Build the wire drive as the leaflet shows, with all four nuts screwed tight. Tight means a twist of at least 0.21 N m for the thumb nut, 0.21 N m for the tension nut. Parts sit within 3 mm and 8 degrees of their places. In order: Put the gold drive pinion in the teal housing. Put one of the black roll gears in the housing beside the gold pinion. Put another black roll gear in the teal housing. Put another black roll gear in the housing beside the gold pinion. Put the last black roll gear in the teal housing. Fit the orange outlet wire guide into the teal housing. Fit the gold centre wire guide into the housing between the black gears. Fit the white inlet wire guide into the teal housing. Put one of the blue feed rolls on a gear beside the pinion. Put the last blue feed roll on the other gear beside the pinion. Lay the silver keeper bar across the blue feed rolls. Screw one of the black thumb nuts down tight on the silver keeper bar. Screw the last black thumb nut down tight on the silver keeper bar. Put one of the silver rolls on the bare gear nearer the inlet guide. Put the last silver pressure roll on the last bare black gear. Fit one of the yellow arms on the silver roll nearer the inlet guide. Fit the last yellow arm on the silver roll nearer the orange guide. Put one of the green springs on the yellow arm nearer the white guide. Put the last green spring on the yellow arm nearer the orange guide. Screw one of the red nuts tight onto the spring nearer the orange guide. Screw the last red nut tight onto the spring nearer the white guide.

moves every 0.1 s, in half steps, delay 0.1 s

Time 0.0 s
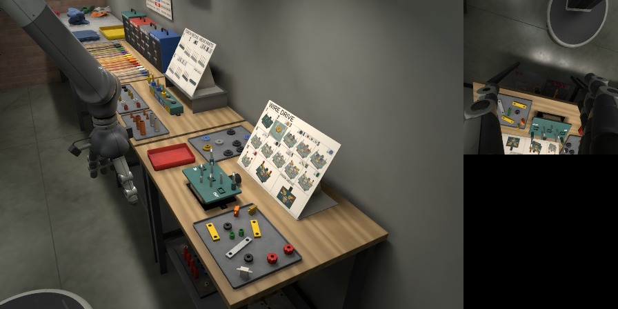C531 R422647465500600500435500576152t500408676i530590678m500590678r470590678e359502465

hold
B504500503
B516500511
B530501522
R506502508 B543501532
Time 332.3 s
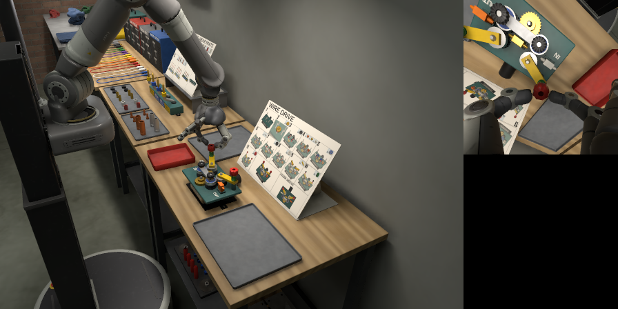C531 R483676565500600500409500541027t500473658i530625657m500524661r470625657e433529529

R500500500500498500500
hold
R500500500500502500500
Rt500504500m500495499
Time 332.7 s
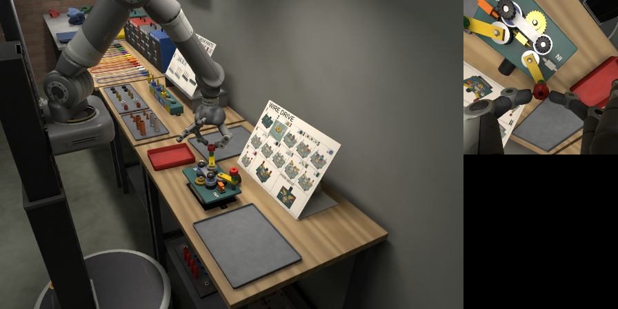C531 R483676565500600500409500541027t500473658i530625657m500524661r470625657e433529529

R500500500500504500500t500505500
R500500500500508500500t500501500m500499499
R500500500500514500500t500502499i500498502m500495498r500498502
R500500500500524500500t500502498i500494505m500494497r500495504
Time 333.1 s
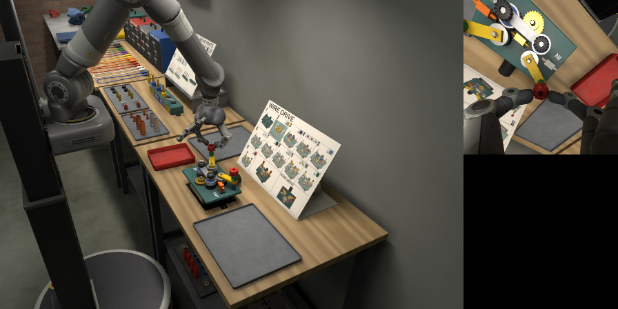C531 R483676565500600500411500546023t500475658i530625657m500522660r470625657e433529529

R500500500500556500500t500504498i500494505m500493497r500494505
R500500500500590500500i500494505m500492497r500494505
R500500500500606500500t500505498i500493505m500491497r500493506
R500500500500608500500i500493505m500491496r500493505
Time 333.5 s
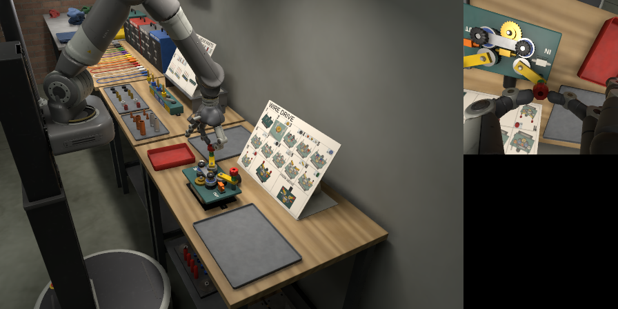C531 R483676565500600500453500588022t500476658i530617663m500521660r470618663e432528535

R500500500500606500500t500506497i500494505m500490495r500495503
R500500500500606500500t500507497i500493505m500489495r500498501
R500500500500608500500m500488495r500494504
R500500500500608500500t500508496i500498501m500487494r500492505
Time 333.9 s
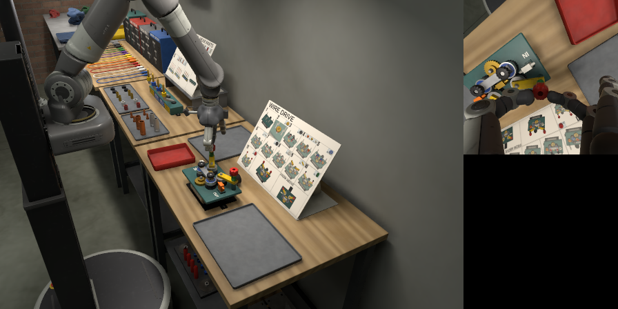C531 R483676565500600500534500594022t500476658i530608670m500521660r470612667e430527543

R500500500500606500500i500497502m500486494r500492505
R500500500500606500500t500509496i500495503r500493504
R500500500500606500500t500508496m500487494r500493504
R500502500500606500500i500496502r500494503
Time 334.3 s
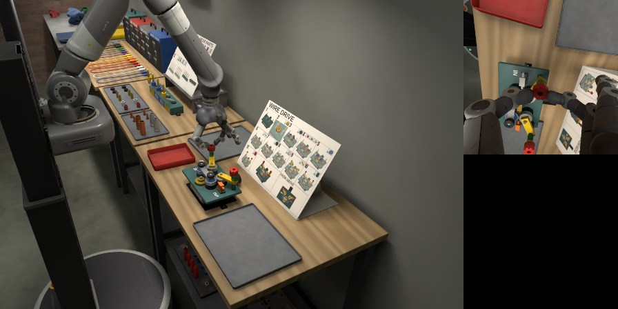C531 R483676565500600500592500539022t500476658i530604672m500521660r470602673e428526550

R498502500500606500500i500496502m500488494r500495502
R498502500500606500500t500507497i500496502m500489495r500496502
R498502500498606500500i500496502r500497501
R500502502498606500500
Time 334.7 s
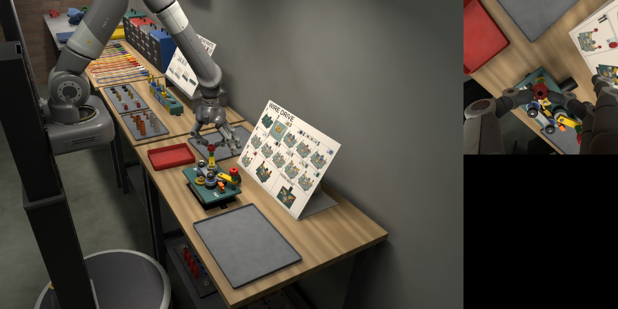C531 R483676565500600500591500459022t500476658i530600674m500521660r470596676e425526558

R500502502500606500500i500497501r500498501
R500502502500606500500m500490495
R500502502500606500500i500497501
R500502502500606500500
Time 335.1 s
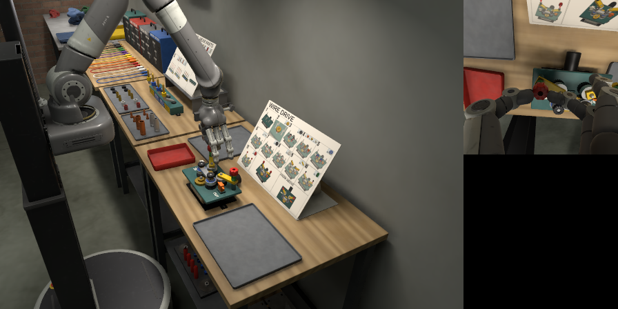C531 R483676565500600500532500405022t500476658i530596676m500521660r470595676e423528567

R500502502500606500500
R500502502500606500500
R500502500498606500500
R500502500500600500500
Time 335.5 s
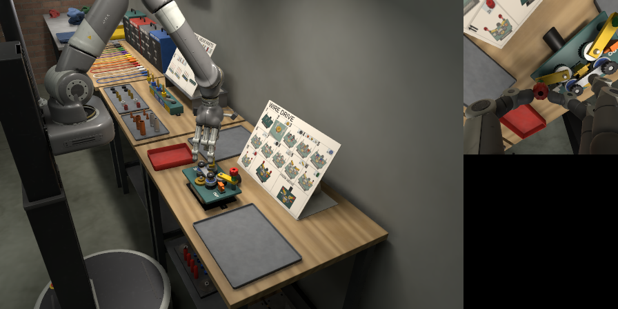C531 R483676565500600500452500412022t500476658i530595676m500522660r470594677e420531577

R500500500500562500500
hold
hold
hold
